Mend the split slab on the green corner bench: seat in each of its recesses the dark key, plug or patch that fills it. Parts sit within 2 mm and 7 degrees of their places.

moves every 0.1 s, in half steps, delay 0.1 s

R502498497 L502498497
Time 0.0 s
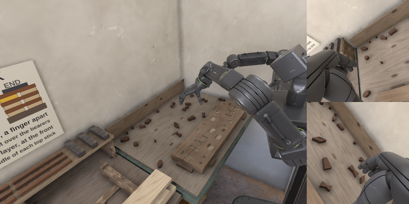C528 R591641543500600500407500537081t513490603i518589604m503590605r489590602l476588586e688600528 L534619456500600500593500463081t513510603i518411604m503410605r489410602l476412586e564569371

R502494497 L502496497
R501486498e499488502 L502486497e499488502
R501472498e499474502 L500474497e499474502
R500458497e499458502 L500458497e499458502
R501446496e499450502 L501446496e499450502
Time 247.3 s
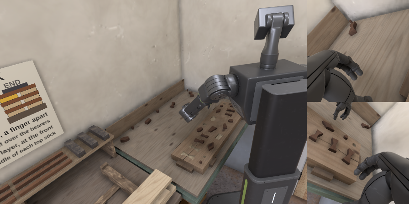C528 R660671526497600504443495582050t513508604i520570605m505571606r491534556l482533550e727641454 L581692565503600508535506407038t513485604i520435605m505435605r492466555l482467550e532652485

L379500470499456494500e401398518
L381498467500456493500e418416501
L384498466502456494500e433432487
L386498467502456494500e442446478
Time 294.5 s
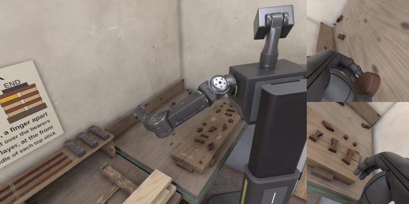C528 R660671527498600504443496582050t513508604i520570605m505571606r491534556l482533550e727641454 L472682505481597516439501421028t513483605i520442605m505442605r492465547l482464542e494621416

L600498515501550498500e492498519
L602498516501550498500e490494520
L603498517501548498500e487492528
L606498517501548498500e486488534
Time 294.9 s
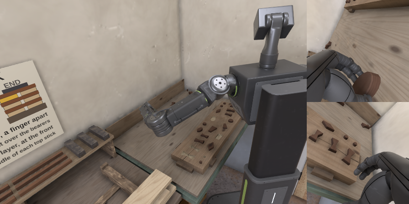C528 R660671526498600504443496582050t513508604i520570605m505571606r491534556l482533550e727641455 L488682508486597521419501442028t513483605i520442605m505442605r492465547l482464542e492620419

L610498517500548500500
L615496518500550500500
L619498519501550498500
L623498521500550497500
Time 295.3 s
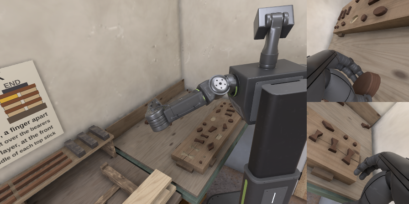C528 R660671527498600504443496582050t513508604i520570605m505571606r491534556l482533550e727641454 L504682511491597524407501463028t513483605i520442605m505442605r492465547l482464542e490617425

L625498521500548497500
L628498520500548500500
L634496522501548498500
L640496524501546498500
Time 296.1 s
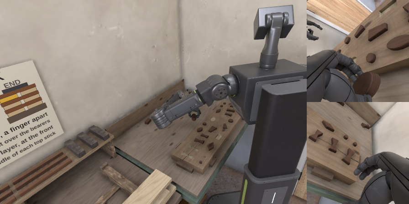C528 R660671526498600504443496582050t513508604i520570605m505571606r491534556l482533550e727641454 L552682519507597524402502521028t513483605i520442605m505442605r492465547l482464542e495634450

L636506523501532498500e549526606
L625514521501528498500e552522599
L602524516500520500500e553524577
L572528510501514498500
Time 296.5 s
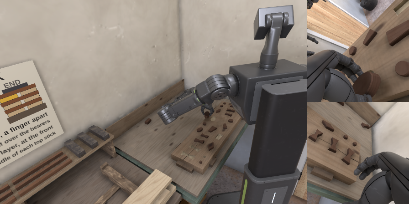C528 R660671527498600504443496582050t513508604i520570605m505571606r491534556l482533550e727641454 L575683523511597522408501539028t513483605i520442605m505442605r492465547l482464542e504640468

L539520503
hold
hold
hold
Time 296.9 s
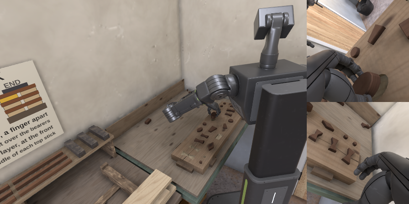C528 R660671527498600504443495582050t513508604i520570605m505571606r491534556l482533550e727641454 L585687525513597522411502545028t513483605i520442605m505442605r492465547l482464542e509643474

hold
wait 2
L498500499
L496500499
hold
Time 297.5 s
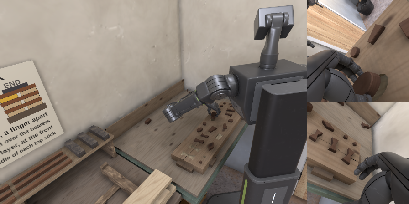C528 R660671527498600504443495582050t513508604i520570605m505571606r491534556l482533550e727641454 L584687525513597522411502545028t513483605i520442605m505442605r492465547l482464542e509643474

hold
hold
L499504494498500503500
L499508492497502505500
L497510490
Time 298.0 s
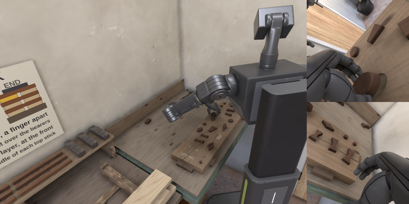C528 R660671527498600504443495582050t513508604i520570605m505571606r491534556l482533550e727641454 L584687525513597522411502545028t513483605i520442605m505442605r492465547l482464542e509643474

L495510494
L498510496
L501512498
L503512500
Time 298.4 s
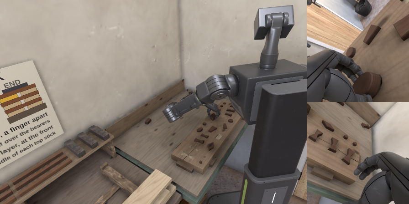C528 R660671527498600504443495582050t513508604i520570605m505571606r491534556l482533550e727641454 L583689524511597520411501546028t513483605i520442605m505442605r492465547l482464542e509643474

L503512500
L501508498
hold
hold
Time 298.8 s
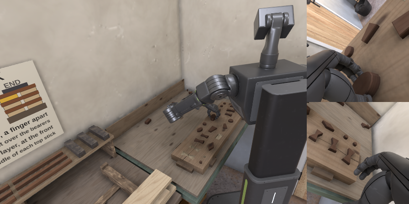C528 R660671526498600504443495582050t513508604i520570605m505571606r491534556l482533550e727641454 L584691524511597520411501546028t513483605i520442605m505442605r492465547l482464542e510644474

L500502500t500488498i499506499m500505499r500499500
L500500500t500496500i500502500m500502500
L498498499t500501500i500499500m500499500r500501500
L498496499t500501500i500499500m500499500r500501500
L498492499t500502500i500498500m500498500
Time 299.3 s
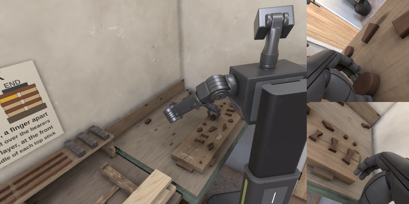C528 R660671527498600504443495582050t513508604i520570605m505571606r491534556l482533550e727641454 L584691524511597520411501546031t513485605i521441605m505441605r492465547l482464542e510644474

L501484498t500502500i500498500m500498500
L502472497t500505500i500493500m500493500r500500501l500501501e491482509
L505466496497500500500t500508500i500490500m500490500r500500503l501503502e489472519
L517472493486500502500t500506500r499499505l500501503e499472536
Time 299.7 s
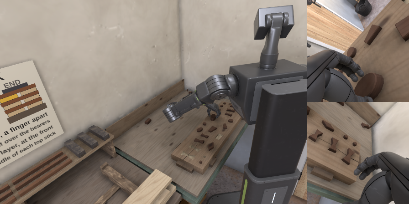C528 R660671527498600504443495582050t513508604i520570605m505571606r491534556l482533550e727641454 L584688524511597520411501546039t513488605i521437605m505437606r492465547l482465543e510643474

L531484490475500504500t500503500i499495500r500501505l501502503e517480552
L541494490465502507500m501498500l500501505e532484562
L543498489464502506500r500500502l500501503e537486561
L530500492474502506500r500500502l500500503e527490544
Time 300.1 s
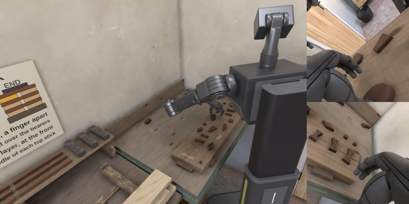C528 R660671527498600504443496582050t513508604i520570605m505571606r491534556l482533550e727641454 L589685522508599506411505546050t513492605i520430605m505430606r492466553l482468547e511639481

hold
Lr500500502
Ll500500501
Lr500500501
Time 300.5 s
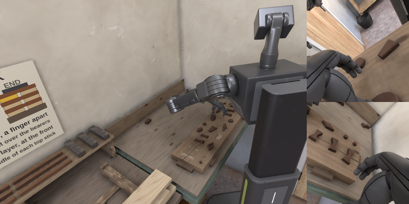C528 R660671527498600504443495582050t513508604i520570605m505571606r491534556l482533550e727641454 L592685521506600497411507546050t513492605i520430605m506430606r492466555l482467549e515637487

hold
L500502497
L498506496498500499500e499496502
L496514495e498494503
L497522498e499494504
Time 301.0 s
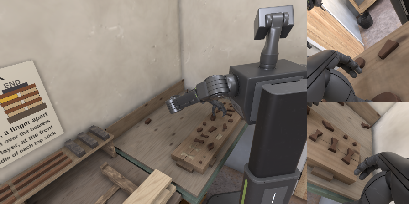C528 R660671527498600504443495582050t513508604i520570605m505571606r491534556l482533550e727641454 L592686521506600497411507546050t513492605i520430605m506430606r492466555l482467550e515637487

L497528498e502498504
L500534497
L498536496
L497532498
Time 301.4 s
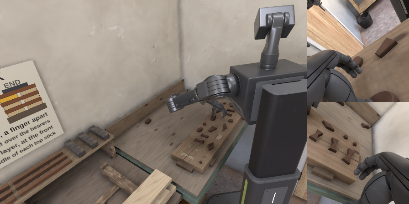C528 R660671526498600504443495582050t513508604i520570605m505571606r491534556l482533550e727641454 L592687521506600497411507546048t512491604i520430605m506430606r492466555l482467550e514636488

hold
L497524498
Lt501501501
hold
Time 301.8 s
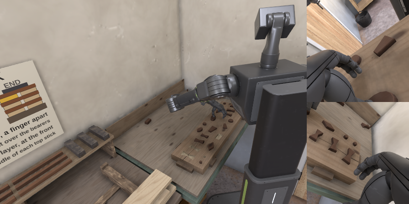C528 R660671526498600504443495582050t513508604i520570605m505571606r491534556l482533550e727641454 L592689521505600498411505546049t512492604i520430605m506430606r492466555l482467550e515636488

hold
L493524500
L488526503
L485526504
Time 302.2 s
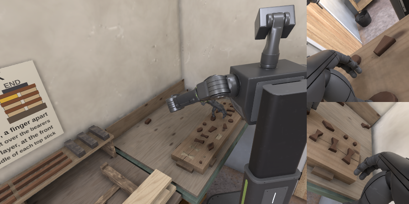C528 R660671526497600504443495582050t513508604i520570605m505571606r491534556l482533550e727641454 L592689521504600498411505546049t513491604i520430605m506430606r492466555l482467550e515636488

Lt500502501
L494526498t500505501
L501526496
L502526494496500495500t500508501
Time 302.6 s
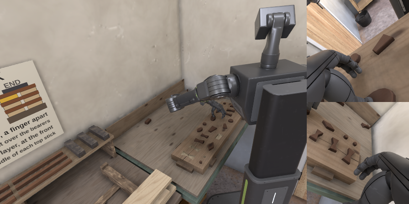C528 R660671526497600504443495582050t513508604i520570605m505571606r491534556l482533550e727641454 L591689521505600498411505546045t513488604i520430605m506430606r492466555l482467550e514636488

Lt500508501
hold
Lt500507501
hold
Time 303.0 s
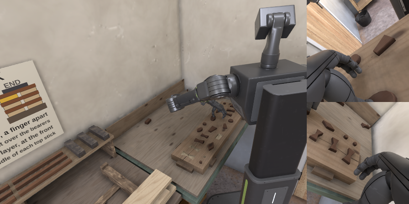C528 R660671526497600504443495582050t513508604i520570605m505571606r491534556l482533550e727641454 L592689521504600498411504546049t513491604i520430605m506430606r492466555l482467550e515636488

hold
L484522501496490495500
L473520503496478495500
L462520505496464495500t500507500
L455520505497458493500t501511500
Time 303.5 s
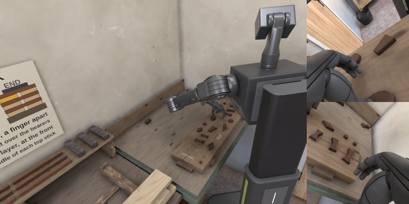C528 R661671526497600504443495582050t513508604i520570605m505571606r491534556l482533550e727641454 L591689521504600499409504541045t511487605i520430605m506430606r492466555l482467550e513636487

L449520506496454495500t503514500
L447518506498452496500t505518501
L445518505497452498500t506521501
L449514506498452496500t504512500
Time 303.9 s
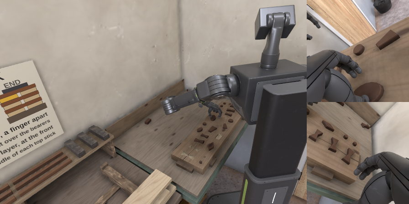C528 R660671526497600504443495582050t513508604i520570605m505571606r491534556l482533550e727641455 L584690523505600499402505517045t510487605i520430605m506430606r492466555l482467550e506634480

L454500506500452497500t500497500
L451500507502452501500t499492499
L446502510502450501500t499493500i499506500m497513499
L439504513500450503500i498509500m497518499
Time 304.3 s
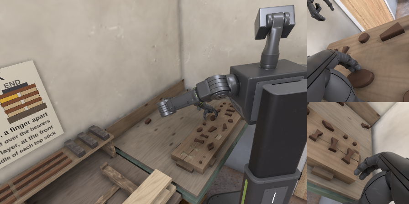C528 R660671526497600504443495582050t513508604i520570605m505571606r491534556l482533550e727641454 L578691523507600500400507493065t514498605i521423605m508417605r492466555l482467550e500632472

L434506517500450503500i497513501m495525499
L437510512498450503500i497511500m496524498
L444510509498450503500i498511500m499507500
L453502508499452502500i499503500m500496501
